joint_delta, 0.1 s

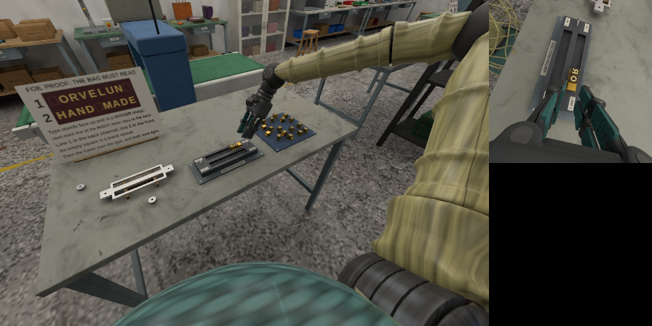R joints 136 50 33 106 -34 -56 -79, 699 -253 92, -7 49 -87, 99 16 1, 25. Torso joints 512. Base. Camera 125 -29 542, 65 -25 -72, -36 -93 0

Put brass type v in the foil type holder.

R512539478461489454468500
